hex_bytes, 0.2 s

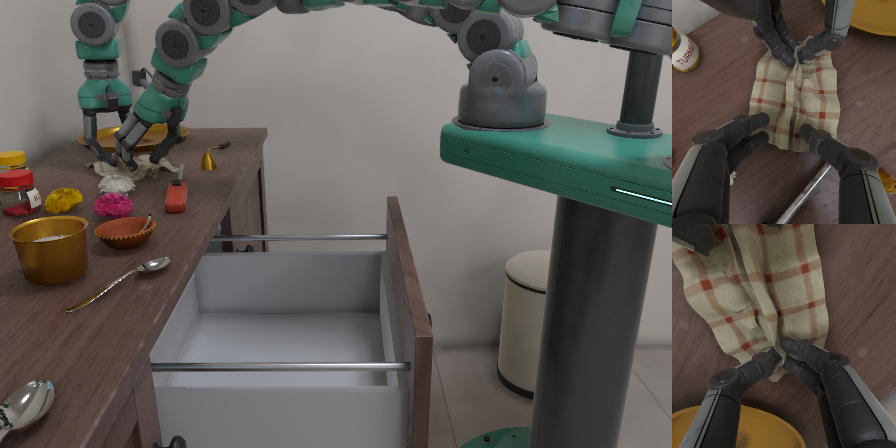R -425 284 1128, -2 100 -1, -85 -2 -53, 0, tips 0 -10 146, 12 4 147, -12 3 147. L -341 265 1048, -47 85 25, 62 11 78, 32, tips 0 25 145, 12 -24 147, -12 -24 146. Camera 1102, -1 35 94, 100 1 0

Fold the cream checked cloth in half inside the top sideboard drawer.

800800800800800800FFF8008008008008008008008008007CA80E88080A821805C628007DC804800821801800816802
